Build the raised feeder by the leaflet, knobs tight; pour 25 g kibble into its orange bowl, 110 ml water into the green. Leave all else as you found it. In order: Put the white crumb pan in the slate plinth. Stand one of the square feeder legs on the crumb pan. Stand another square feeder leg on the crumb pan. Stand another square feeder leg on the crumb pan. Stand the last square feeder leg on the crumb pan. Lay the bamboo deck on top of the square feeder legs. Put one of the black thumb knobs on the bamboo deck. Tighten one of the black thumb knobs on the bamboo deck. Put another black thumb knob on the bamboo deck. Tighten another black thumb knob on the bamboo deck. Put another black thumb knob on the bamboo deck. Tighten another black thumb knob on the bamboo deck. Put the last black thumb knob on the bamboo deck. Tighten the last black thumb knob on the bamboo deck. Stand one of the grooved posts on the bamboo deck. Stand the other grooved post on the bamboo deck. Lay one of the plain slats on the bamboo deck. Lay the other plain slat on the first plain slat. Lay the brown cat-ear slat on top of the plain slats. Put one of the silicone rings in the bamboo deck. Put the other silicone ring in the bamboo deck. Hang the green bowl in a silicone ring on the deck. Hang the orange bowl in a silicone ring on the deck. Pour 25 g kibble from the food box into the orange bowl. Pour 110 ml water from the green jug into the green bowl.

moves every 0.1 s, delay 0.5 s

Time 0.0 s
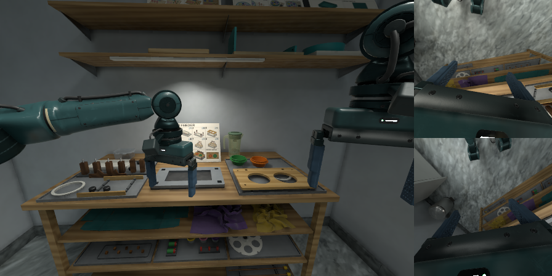C514 R562537304500600500407500536110e601496242 L479560340500600499407500537110e411516310 E521514

hold
R500498500 L500498500
R500493500e500493500 L500493500e500493500
R500486500e500486500 L500486500e500486500
R500480500e500480500 L500480500e500480500
R500476500e499478500 L500476500e501478500
R500474500e499478500 L500474500e501477500
R500476500e500479500 L500476500e500478500
R500479500e500479500 L500479500e500479500
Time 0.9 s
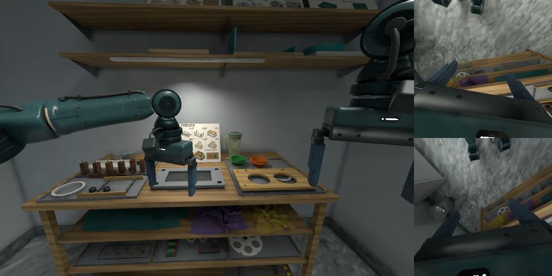C514 R562537304500600500407500536110e601496242 L479559340500600499407500536110e411515309 E521514

R500480500e500479500 L500480500e500479500
R500480500e500479500 L500480500e500479500
R500480500e500479500 L500480500e500479500
R500479500e500479500 L500479500e500479500
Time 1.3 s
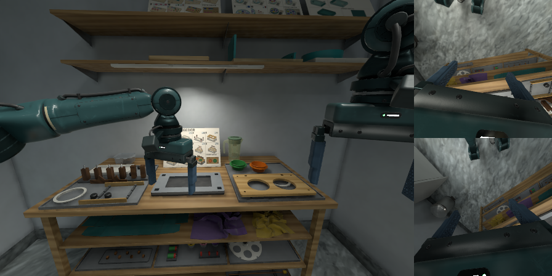C514 R562535304500600501407500536110e601495242 L479558340500600499407500537110e412515309 E521514

R500478500e500479500 L500478500e500479500
R500479500e500479500 L500479500e500479500
R500480500e500479500 L500480500e500479500
R500481500e501480500 L500481500e500480500
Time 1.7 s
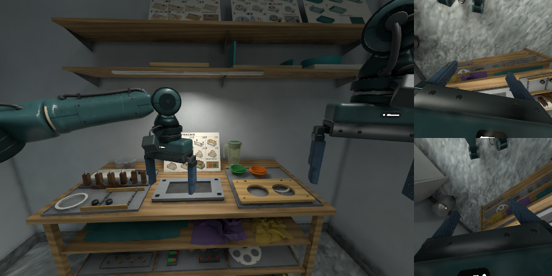C514 R562535304500600500407500536110e601495242 L479558340500600499407500536110e412515309 E521514

R500484500e502480500 L500484500e499481501
R500492500e502486500 L500491500e499487501
hold
R500500500
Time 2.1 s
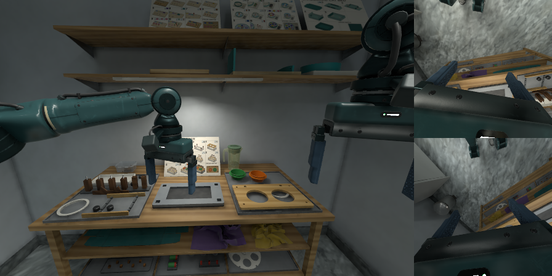C514 R562535304500600500407500536110e601495242 L479558340500600499407500537110e412515309 E521514

L500500500
hold
hold
R507507503500505500460 L495502497500495500500
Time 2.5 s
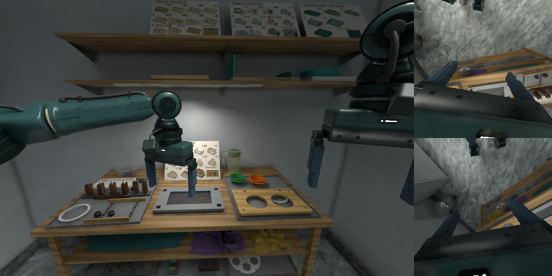C514 R562538305500600500407500536110e602496242 L479560340500600499407500537110e411516310 E521514

R514515505500511500460 L489504494500489500500
R519521507500516500460 L483506493500484500500
R521523509500518500460 L481507492500482500500
R522525509500519500460 L480508491500481500500
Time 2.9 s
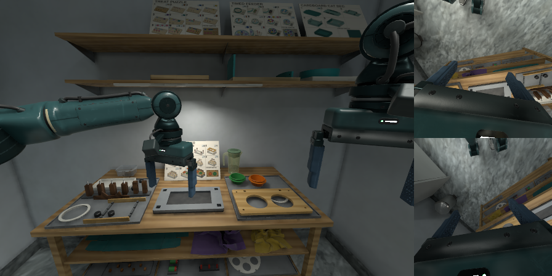C514 R562537304500600500407500536110e601496242 L479560340500600499407500537110e411516310 E521514

R523526509500520500460e507506499 L480508490500480500500
R523525509500519500460 L480507490500481500500
R523525509500520500460 L480508490500481500500
R523525509500519499500 L480508491500481500500
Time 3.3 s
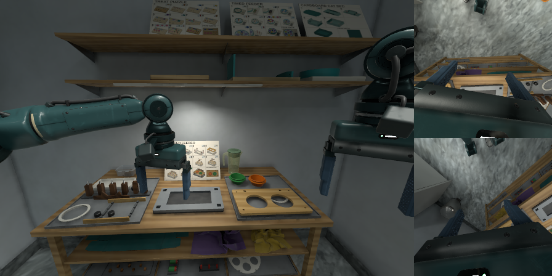C514 R569545307500600500416499555082e605499242 L473562337500600499401500516110e405519307 E521514

R523525509500519499500 L480508491500481500500e484512487
R523525509500519500500e511516505 L480507490500481500500
R522525509501519500500e515521506 L481507490500481500500
R523526509500519500500e514522506 L481508491499481500500
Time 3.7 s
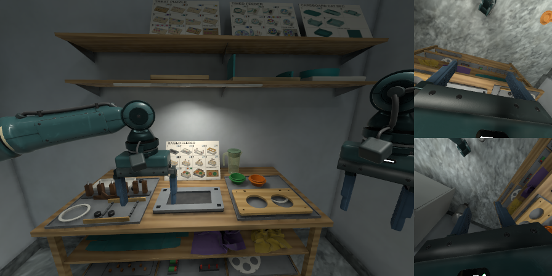C514 R579556311499600500436500577046e608502242 L464566333500600500401500488110e397524302 E521514

R523525509500519500500 L480508491499481500500
R523525509500519499500 L479508491500481501500
R522524509501519499500e509518506 L480508490500481501500
R522525509500519500500 L480508490500481500500
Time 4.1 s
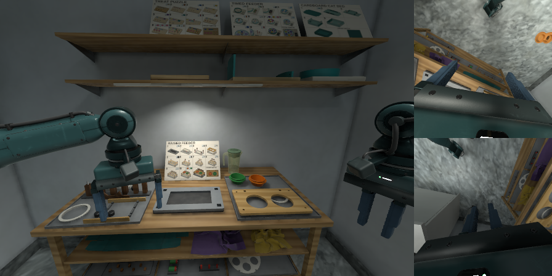C514 R588567315500600500460500592024e613508244 L456569328501600500408501460110e390531296 E521514

R523526509500519500500 L481507491500481500500
R523526509500520499500e506519506 L480508491500481500500
R522524509501519499500e506520506 L480508491500482500500
R519521507500516500500 L483506492500484500500
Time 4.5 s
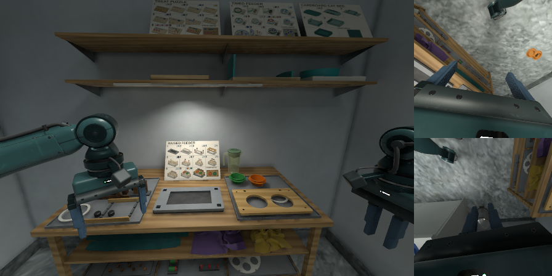C514 R598578319500600500488500599024e617516247 L447573324500600500423500436110e384541291 E521514

R515516506500512500500 L487505493499487500500e495512489
R513515506500511500500 L488505494499488501500e494504487
R513515505501511500500 L486506493500487501500e493503483
R512514504501510500500 L484506492500484500500e493505479
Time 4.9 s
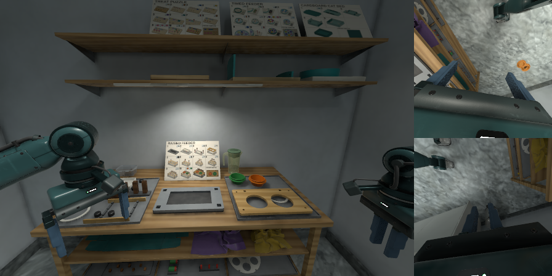C514 R608589323500600500517500599024e619524250 L439576320501600500444501417110e380552285 E521514

R509509503500508499500 L483506492500484500500e494506479
R504503502 L486505494500487500500e495503481
L492504496500492500500
L497501498
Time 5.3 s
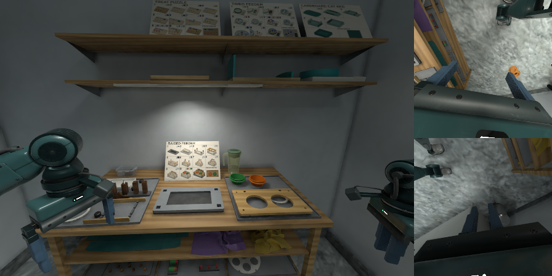C514 R614596326500600500534500594024e619527252 L433578318500600500461500408110e378557279 E521514

R500501500
hold
hold
B501501501
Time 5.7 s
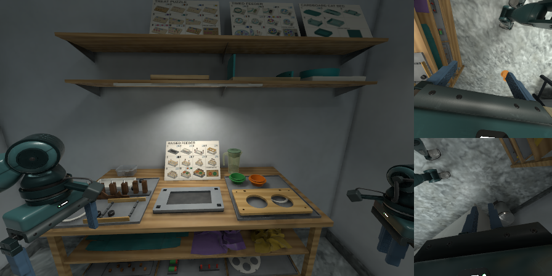C514 R616598327500600500540500591024e619529253 L428581315500600500480500402110e376559271 E521514

B503503503
B506506507
B509509511
B513512515
B516514518
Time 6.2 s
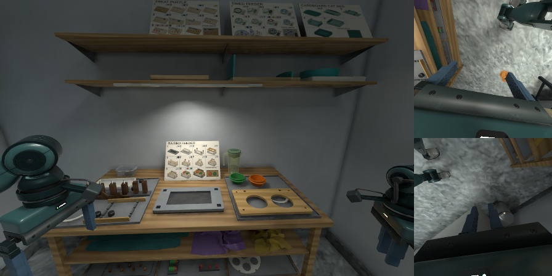C514 R616598327500600500540500592024e619529253 L427580315500600500480500402110e376559271 E521514

B519517520
B521520524
B524523527
B526525531
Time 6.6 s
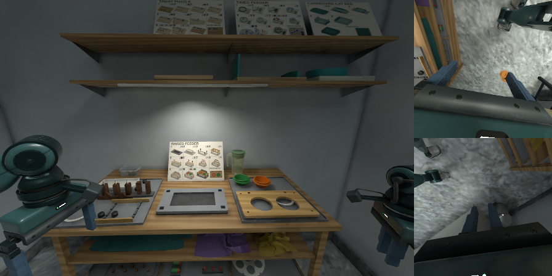C514 R616598327500600500540500592024e619529253 L427580315500600500480500402110e376559272 E521514

B529528533
B531530536
B533532538
B534534541
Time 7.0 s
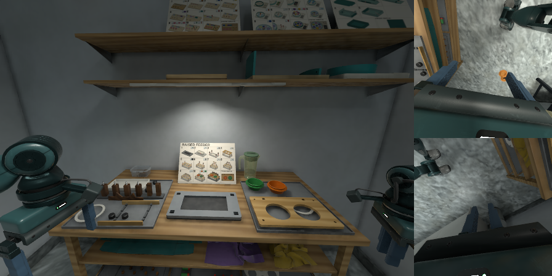C514 R616598327500600500540500592024e619529253 L427580315500600500480500402110e376559271 E521514

B536536542
B538537544
B540539546
B540540547
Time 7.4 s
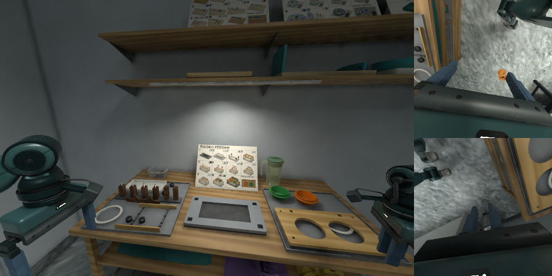C514 R616598327500600500540500592024e619529253 L427580315500600500480500402110e376559271 E521514

B541541549
B542542550
B543543550
B543542549
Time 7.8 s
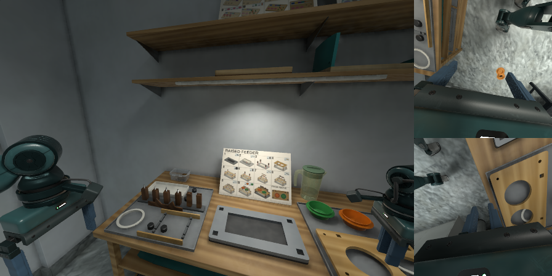C514 R616598327500600500540500592024e619529253 L427580315500600500480500402110e376559271 E521514

B543542550
B542542550
B542543550
B542541549
